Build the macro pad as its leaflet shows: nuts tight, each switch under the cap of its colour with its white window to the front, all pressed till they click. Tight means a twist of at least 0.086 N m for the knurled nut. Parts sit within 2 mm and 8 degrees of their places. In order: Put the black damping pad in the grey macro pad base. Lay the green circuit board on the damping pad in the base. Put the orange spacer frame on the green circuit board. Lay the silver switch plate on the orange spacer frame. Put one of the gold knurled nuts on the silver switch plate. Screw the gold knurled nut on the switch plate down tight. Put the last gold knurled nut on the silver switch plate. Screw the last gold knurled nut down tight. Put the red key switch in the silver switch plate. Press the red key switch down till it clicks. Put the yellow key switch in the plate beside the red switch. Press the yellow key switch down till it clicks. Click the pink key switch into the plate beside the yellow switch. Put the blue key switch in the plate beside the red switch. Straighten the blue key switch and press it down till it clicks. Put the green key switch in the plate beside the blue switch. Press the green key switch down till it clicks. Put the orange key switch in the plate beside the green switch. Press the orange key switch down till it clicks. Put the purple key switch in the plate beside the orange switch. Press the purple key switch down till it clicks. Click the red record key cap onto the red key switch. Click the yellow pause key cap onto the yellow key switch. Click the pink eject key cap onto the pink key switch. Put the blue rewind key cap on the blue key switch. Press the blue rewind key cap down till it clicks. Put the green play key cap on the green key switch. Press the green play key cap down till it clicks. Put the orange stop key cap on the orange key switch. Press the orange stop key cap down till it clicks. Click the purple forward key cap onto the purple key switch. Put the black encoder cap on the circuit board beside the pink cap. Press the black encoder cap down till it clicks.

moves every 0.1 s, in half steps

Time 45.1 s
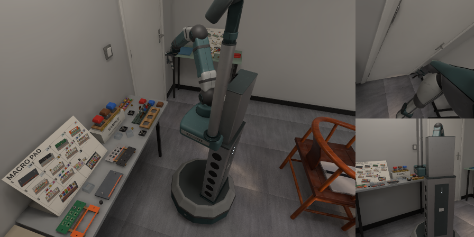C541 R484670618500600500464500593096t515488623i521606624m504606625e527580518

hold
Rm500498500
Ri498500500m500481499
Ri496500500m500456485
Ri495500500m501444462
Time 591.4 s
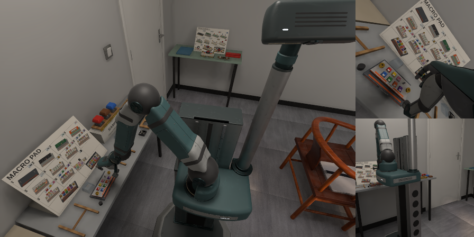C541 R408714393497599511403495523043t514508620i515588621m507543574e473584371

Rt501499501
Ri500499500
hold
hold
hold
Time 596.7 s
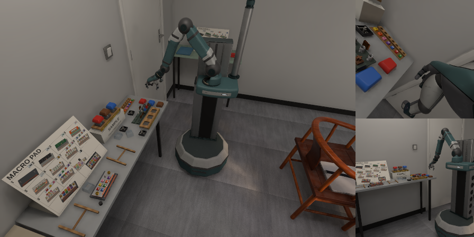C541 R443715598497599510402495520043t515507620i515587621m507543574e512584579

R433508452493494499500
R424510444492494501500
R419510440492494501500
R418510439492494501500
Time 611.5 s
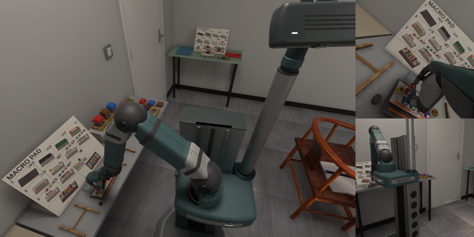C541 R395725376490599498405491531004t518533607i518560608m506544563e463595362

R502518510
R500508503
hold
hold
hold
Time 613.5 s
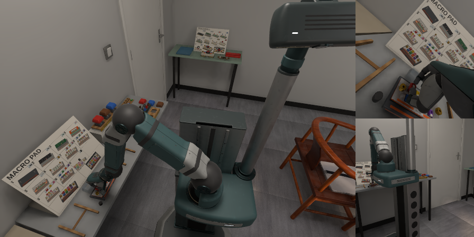C541 R395729376489599499405490531004t518533606i518560608m506544563e460598363

R500508500500500500500
hold
hold
R500500500
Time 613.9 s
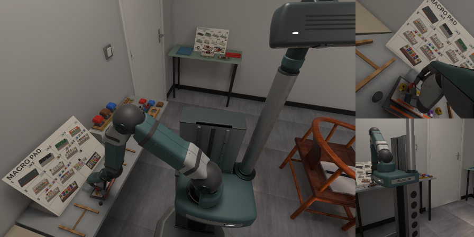C541 R395729376489599499406490531004t518533606i518560608m506544563e460598363

hold
hold
hold
R500500500
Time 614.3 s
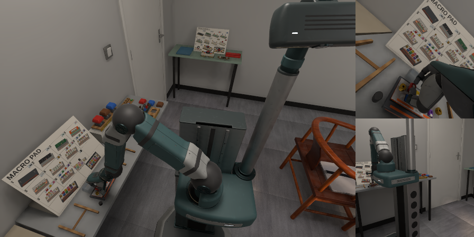C541 R395729376489599499405490531004t518533606i518560608m506544563e461598363

hold
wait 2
Rt500506497i501495498
Rt500502499i500499499
Rt500499500i500501500
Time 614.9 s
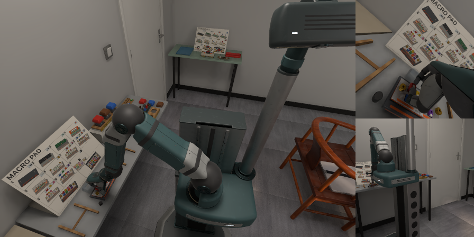C541 R395729376490599499405490531004t518533606i518561608m506544563e461598363

Rt500498500i500502500
hold
Rm500499503
R501498498i500501500m500500506
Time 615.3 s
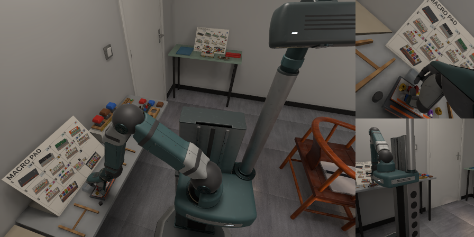C541 R395729376490599499405490531007t518531606i518562608m506544564e461598363

R508496496500500497500m500499507
R516494493498500496500m500500506
R519498493497500495500m500500505
R515504494497500495500
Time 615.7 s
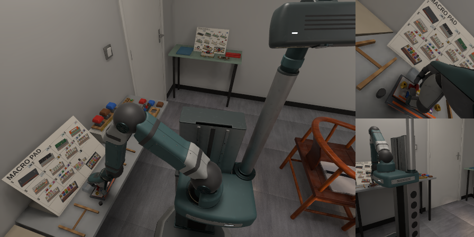C541 R397728375491600498405492531007t518531606i518563608m506543571e462596362

R510510498498500496500m500500502
R503510500
hold
hold
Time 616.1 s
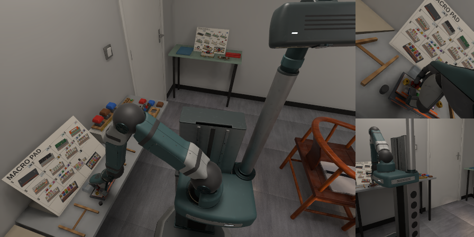C541 R399730375494600497405495532007t518531606i518563608m506543574e461597363

hold
hold
hold
hold
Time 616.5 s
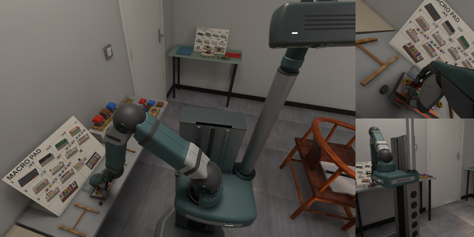C541 R399730375494600497405495532007t518531606i518563608m506543574e461597363

R502500501
hold
hold
hold
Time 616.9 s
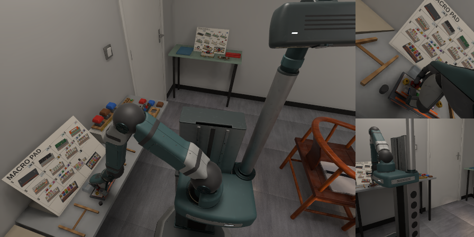C541 R399730375494600497405495532007t518531606i518563608m506543574e461597363

R497500500500500500500
R496500502
R497500500
R500500497
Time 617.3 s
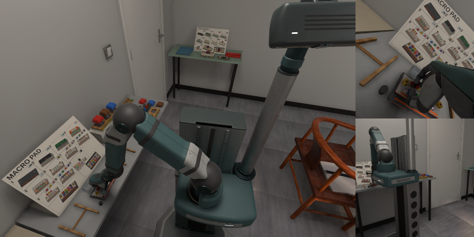C541 R398730375494600497405495532007t518531606i518563608m506543574e461597363

hold
R503500497
hold
R503498500
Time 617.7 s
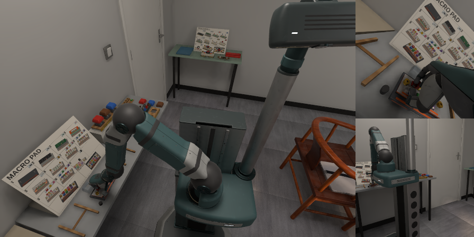C541 R399730375494600497405495531007t518531606i518563608m506543574e461597362

R504498501
R504500501
R503502503
R500502503
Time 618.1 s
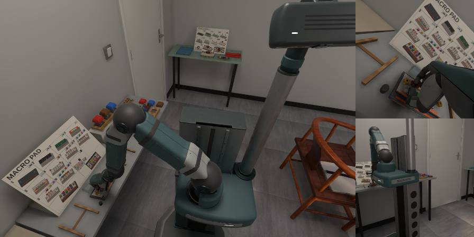C541 R399730375493600497405495532007t518531606i518563608m506543574e461597363

R499500504
R497500503
R496500502
hold
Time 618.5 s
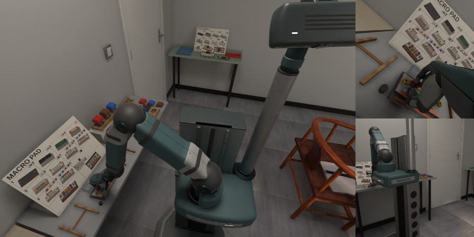C541 R399730375494600497405495532007t518531606i518563608m506543574e461597363

R497498500
R497498497
R500500497
hold
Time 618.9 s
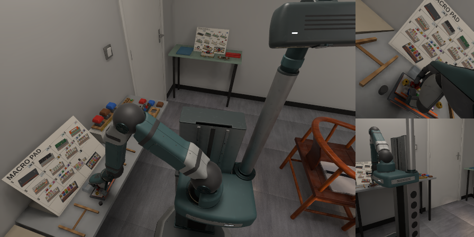C541 R398730375494600497405495532007t518531606i518563608m506543574e461597363

R503500500
hold
hold
hold
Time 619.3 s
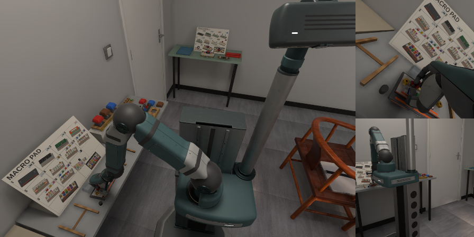C541 R399730375494600497405495532007t518531606i518563608m506543574e461597363

R497500500
R497502500
R498502499
hold
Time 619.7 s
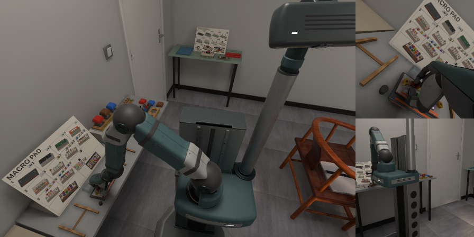C541 R398730375494600497405495532007t518531606i518563608m506543574e461597363

R500500497
R503500497
hold
R504498498
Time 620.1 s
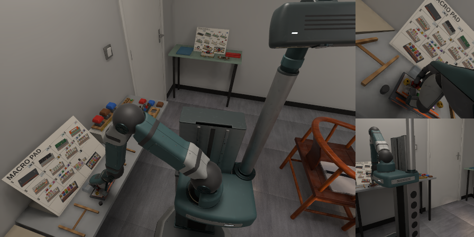C541 R399730375494600497405495531007t518531606i518563608m506543574e461597362

R504500501
R503500503
R502500504
hold
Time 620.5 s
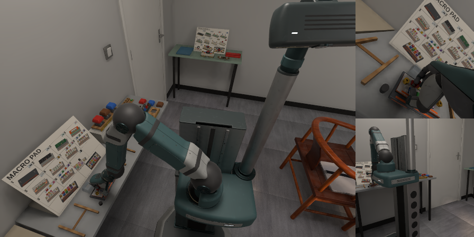C541 R399730375494600497405495532007t518531606i518563608m506543574e461597363

R500500503
R497500503
hold
R496500502
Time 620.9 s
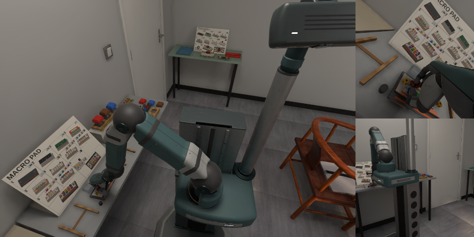C541 R399730375494600497405495532007t518531606i518563608m506543574e461597363

R496500499
R497500497
R500500497
R504500498
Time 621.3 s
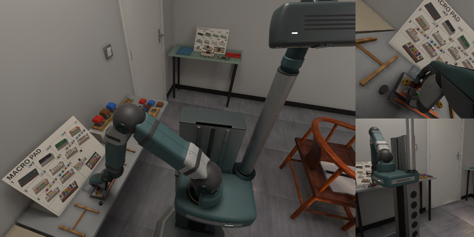C541 R399730375494600497405495532007t518531606i518563608m506543574e461597363

hold
hold
hold
hold
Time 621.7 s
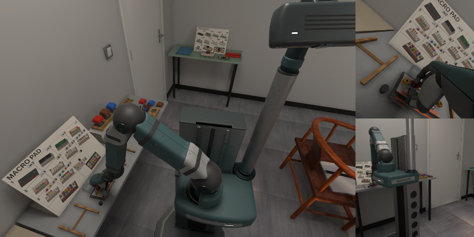C541 R399730375494600497405495532007t518531606i518563608m506543574e461597363

hold
R500498500
R500490500
R500482500
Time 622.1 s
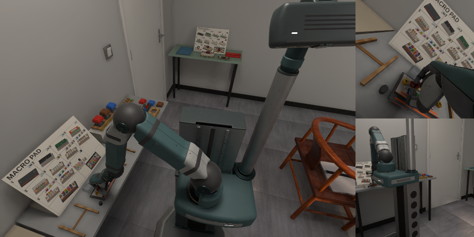C541 R399729375494600497405495532007t518531606i518563608m506543574e462596363

R500478500
R499478504
R496480515500502500500
R494484526500506500500
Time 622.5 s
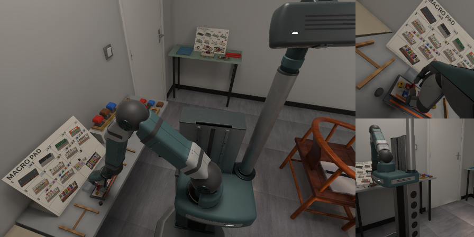C541 R398725377493600498406495533007t518531606i518563608m506543574e464593362

R493488530500506500500
R493492528500506500500
R494494516
hold
